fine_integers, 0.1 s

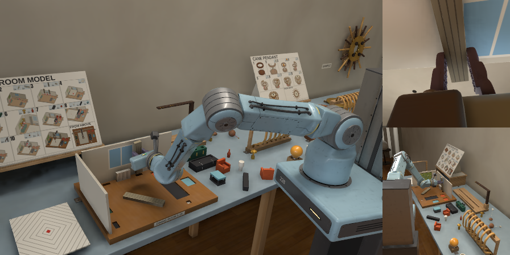R 622 -334 112, 31 -94 -11, 94 32 -10, 26. Base. Camera 794 753 702, -29 -87 -40, -96 29 7
62239,-33418,11177,9704,14963,-10062,2649,0,0,0

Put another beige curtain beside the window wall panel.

62240,-33416,10730,9729,14954,-10060,0,-18,-8,0
